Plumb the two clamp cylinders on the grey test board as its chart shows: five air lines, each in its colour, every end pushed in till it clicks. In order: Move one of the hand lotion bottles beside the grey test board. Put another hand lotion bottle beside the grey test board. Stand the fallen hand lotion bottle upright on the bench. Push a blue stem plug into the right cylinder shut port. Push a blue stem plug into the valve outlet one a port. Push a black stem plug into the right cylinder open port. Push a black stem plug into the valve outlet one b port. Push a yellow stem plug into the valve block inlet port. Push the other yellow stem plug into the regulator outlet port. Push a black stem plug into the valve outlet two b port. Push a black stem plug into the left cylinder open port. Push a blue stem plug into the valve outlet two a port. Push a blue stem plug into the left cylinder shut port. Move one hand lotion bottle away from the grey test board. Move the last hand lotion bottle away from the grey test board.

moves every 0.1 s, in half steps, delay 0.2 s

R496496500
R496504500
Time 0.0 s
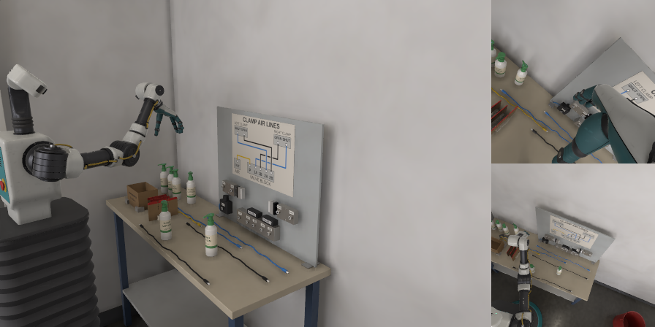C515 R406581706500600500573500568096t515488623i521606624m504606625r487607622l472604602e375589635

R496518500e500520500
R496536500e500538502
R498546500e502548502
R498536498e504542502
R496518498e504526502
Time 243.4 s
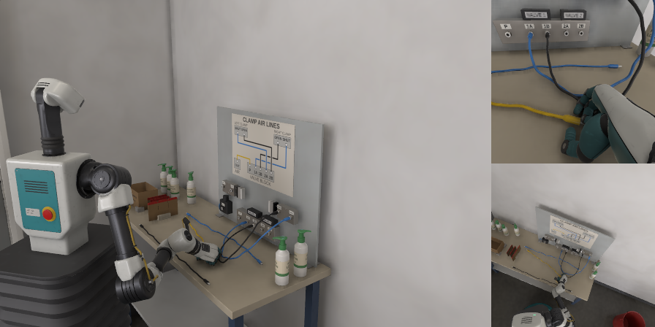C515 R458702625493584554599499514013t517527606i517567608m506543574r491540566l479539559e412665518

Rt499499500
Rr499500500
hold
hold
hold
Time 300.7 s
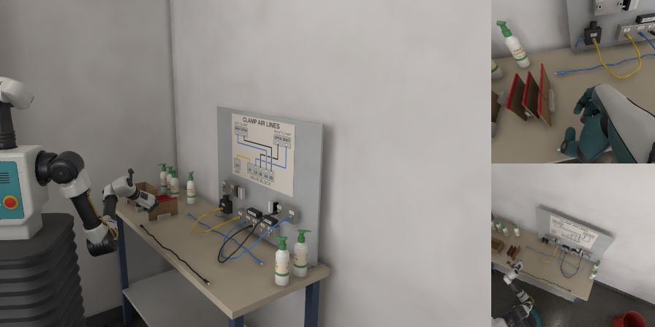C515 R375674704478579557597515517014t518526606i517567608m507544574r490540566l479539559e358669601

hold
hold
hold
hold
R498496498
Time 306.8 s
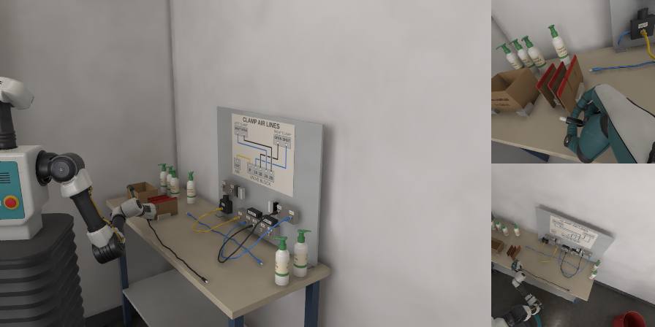C515 R371680712454556569585506552001t517534606i519556608m507545562r490542556l478542551e371667587

R506392532514514527500
R500392528516512527500
R490390525520510527500
R482392521522508528500
R471396514526506528500t501507497i501493496r500501500
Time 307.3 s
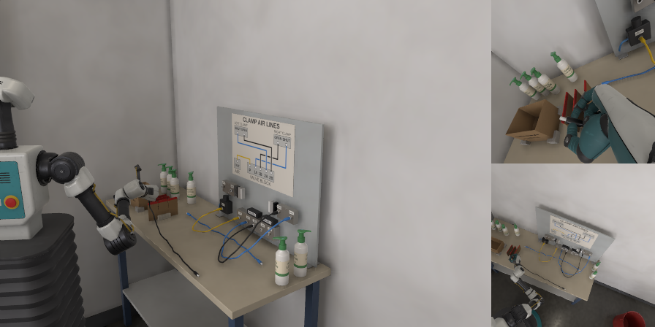C515 R373653721451535580587520544001t517534606i519556608m507545562r490542556l478542551e377663597

R465396511528504528500i501494497
R456402503530502526500
R452406500532500524500
R447412494534498521500
R445412492536498519500
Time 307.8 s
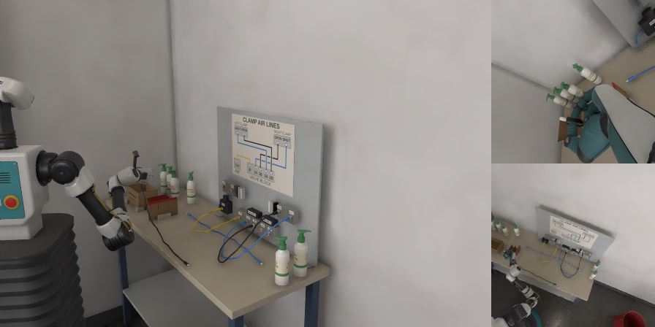C515 R364628723449503586583529548001t517534606i519556608m507545562r490543556l478542551e370665604

R450412498535500517500
R455408510535502515500
R460406527533504511500
R463406543531504510500
R466406557524502504500
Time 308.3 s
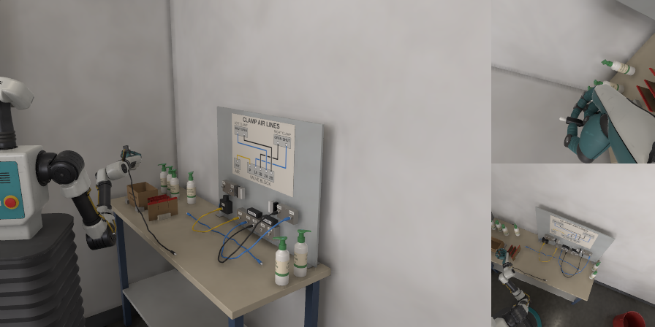C515 R353604725452470582579525556001t517534606i519556608m507545562r490543556l478542551e349667614

R467410563520502500500i501493496
R467412565516502497500t502509496i501491495
R467412567512502497500t502510495
R467410565510502495500t502512494i502489494
R465410563508502493500t502513494i502488493
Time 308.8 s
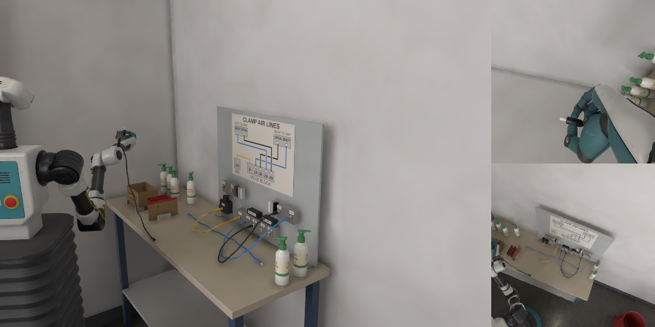C515 R345581741453456577580516558001t517535606i519556608m507545562r490543556l478542551e335656636

R464408559505502490500t502514493i503487492
R466404557505500490500
R466402553505500490500
R468404549503500490500
R471410538503502490500
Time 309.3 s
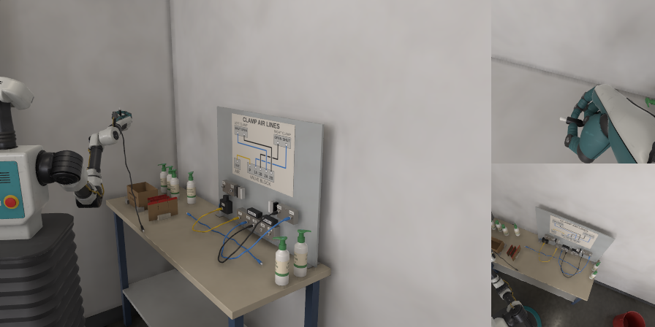C515 R336558757451455574581507558000t516535606i519556608m507545562r490543556l478542551e328636653

R476424528501502490500
R483444519
R489458511502500496500t503513493i503488493
R494478504t502509496i502492496
R496490498500500498500t502507497i501494497
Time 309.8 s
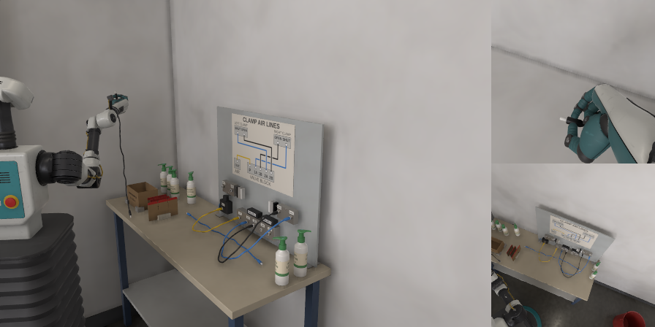C515 R331542765448457574582500558000t516535606i519556608m507545562r490543556l478542551e326620661

R498496496
hold
hold
hold
hold
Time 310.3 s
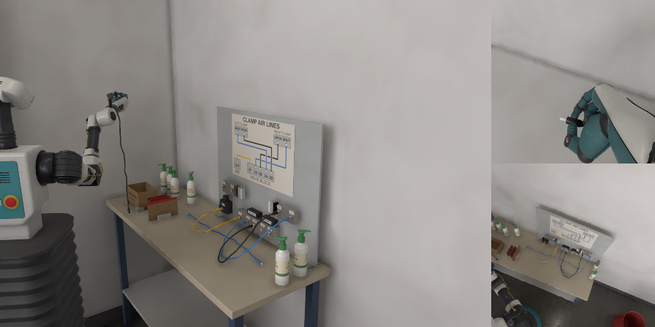C515 R331541765448458574582500558001t517534607i519556608m507545562r490543556l478542551e326620661

R498496494
hold
hold
hold
hold
B499499500
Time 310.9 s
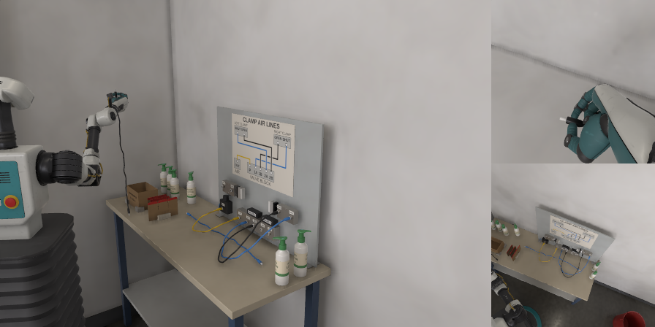C515 R331541765448458574582500558001t517534607i519556608m507545562r490543556l478542551e326620661

B496497501
B492494503
B487490504
B483486505
B479482506
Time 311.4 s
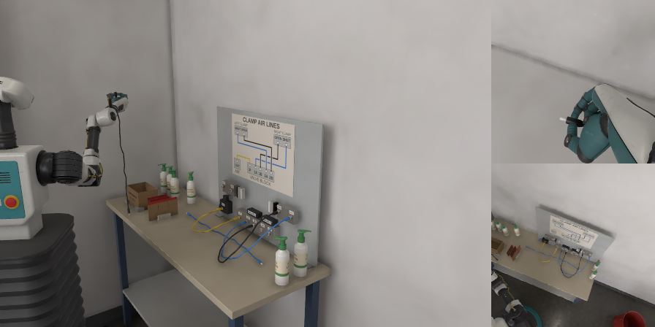C515 R331541764447458574581500558001t517534607i519556608m507545562r490543556l478542551e328620659

B475480507
B472477508
B468474510
B465471511
B463470511
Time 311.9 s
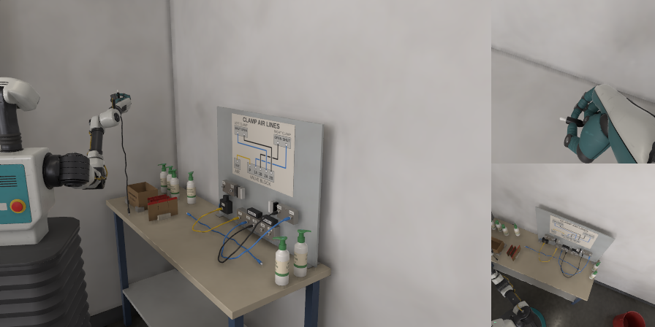C515 R339541752446458572580500560001t517534607i519556608m507545562r490543556l478542551e338620647

B461468512
B459466513
B458465513
B457465512
B456464513
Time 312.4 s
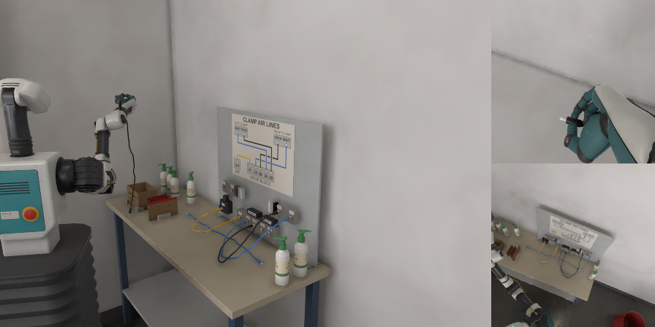C515 R350541736443458570577500563001t517534607i519556608m507545562r490543556l478542551e354620631

B457464513
B458464513
B459465513
B460467512
B461469511
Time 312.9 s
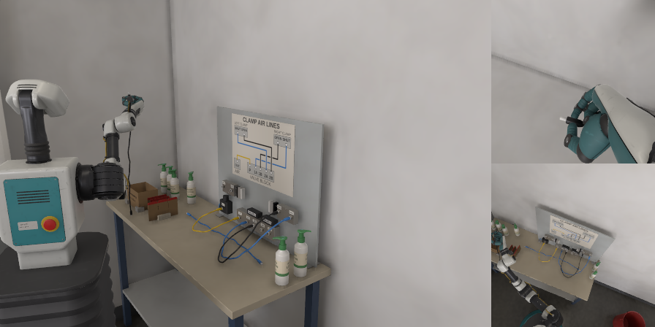C515 R363541718439457567574500567001t517534607i519556608m507545562r490543556l478542551e372620613

B464470511
B467472510
B470475509
B473479508
B476481507
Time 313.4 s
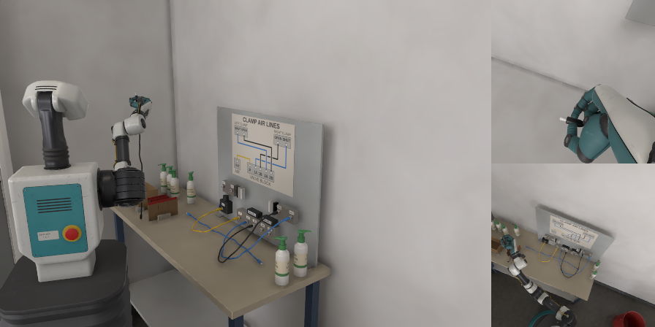C515 R375541703437458565571500570001t517534607i519556608m507545562r490543556l478542551e388620599

B480484506
Rt500507497i501493496 B485487505
B489491503
B493495502
hold
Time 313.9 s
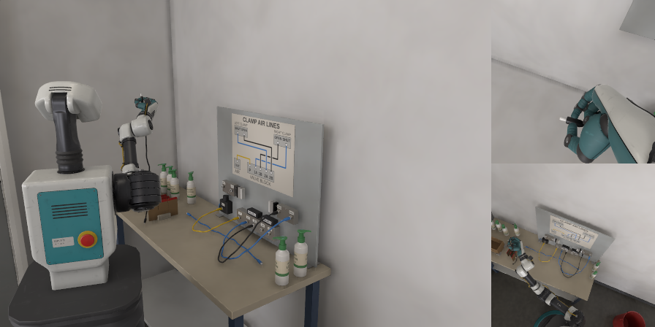C515 R382541695435457563570500572001t516534607i519556608m507545562r490543556l478542551e396620592

hold
hold
hold
hold
hold
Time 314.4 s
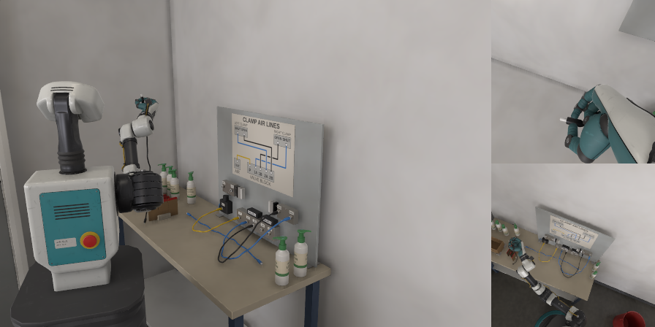C515 R382541694435458563570500572001t516534607i519556608m507545562r490543556l478542551e397620592

hold
R496496496
hold
hold
hold
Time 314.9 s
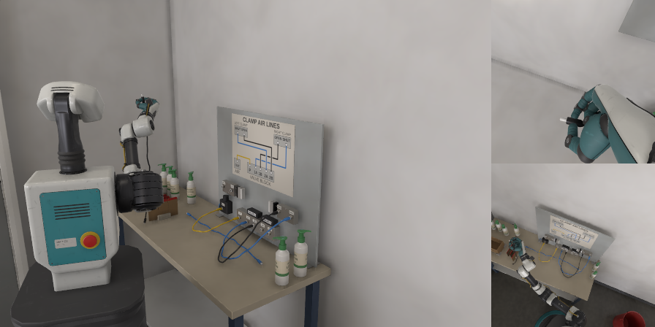C515 R382541694435458563570500572001t516534607i519556608m507545562r490543556l478542551e397620592

R526498498
R556502498500502502500
R586506497498502502500
R602506492498502502500
R611508485
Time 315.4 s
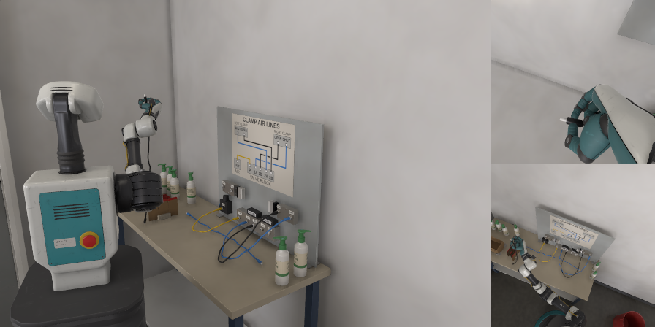C515 R390542694436457564570501571001t516534607i519556608m507545562r490543556l478542551e403622593

R611510477500500500500
R606520468500498498500
R599532460
R581556460492500499500
R563576465484502499500
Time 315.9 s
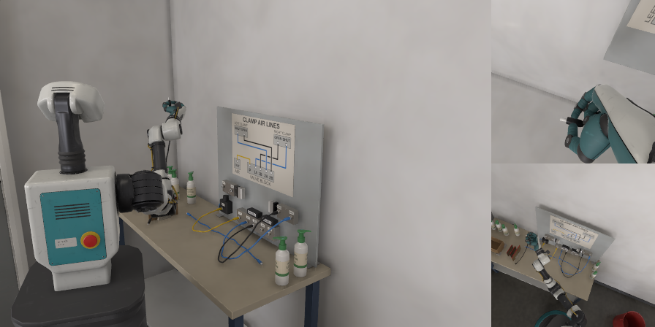C515 R418546690436458564570501571001t516534607i519556608m507545562r490543556l478542551e428631591

R550590470474506500500t502508496i502492496
R542596473468510499500t502509495i502491495
R538596471464514501500t502511495i502490494
R538596471462516501500t502512494i501489493
R540592471462518503500t503513493i502488492
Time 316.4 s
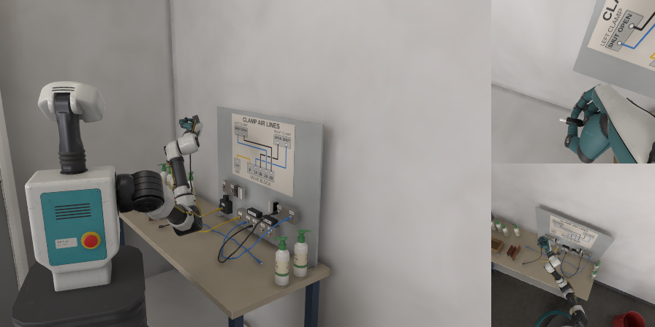C515 R433568683439471574574515566001t516534607i519556608m507545562r490543556l478542551e447643579

R540590471464520503500t503514492i500487492
R542590471464520503500t504514492
R544588472464520503500
R546586474466522505500
R548586474466522505500
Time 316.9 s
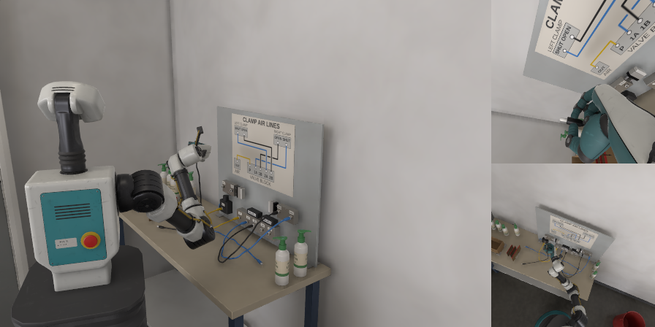C515 R445594676453496588582535545000t515535606i519555608m507545562r490543556l478542551e458647569

R550584472466524505500
R554582472466524505500
R556580472468526504500
R558578471468526504500
R560578471468526504500
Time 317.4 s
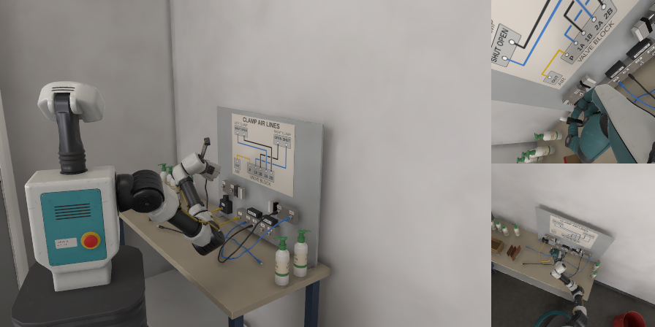C515 R459617670471521593586548516000t515535606i519555608m507545562r490543556l478542551e466648562

R562576473468528502500
R566574475468528502500t503512494i502489494
R568574477470530502500t504514493i503488493
R572576476470530500500t504514492i502487492
R574576474470530498500t504513493i501488493
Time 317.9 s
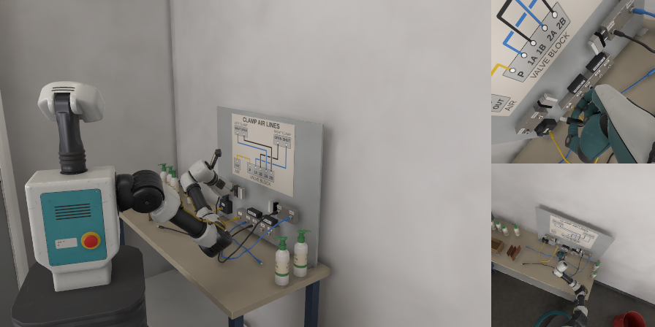C515 R476638663492546589585550482000t516535607i521555608m507545562r490543556l478542551e470646559

R572574472472528500500t503514492i503487492
R572574470472528500500
R570576468472528500500t502513493i502489493
R567578465470528500500t502511494i502490494
R563580459470528500500t503512493i501489493
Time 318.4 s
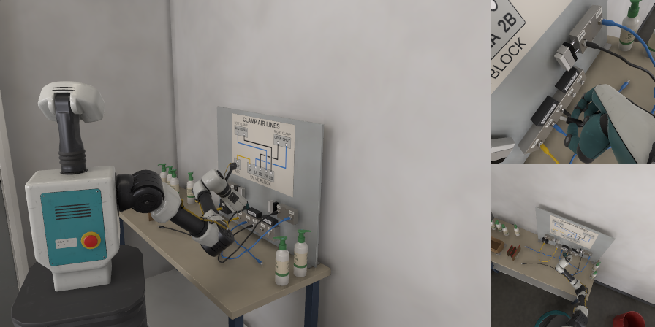C515 R496659656513566574576542450000t517535606i519555608m507545562r490543556l478542551e470646559

R557578455470526500500t504514493i500488493
R547570458472522502500t503514492i502487492
R537560461476518502500
R526544468482514501500
R516530475486510501500t502513494i502489494
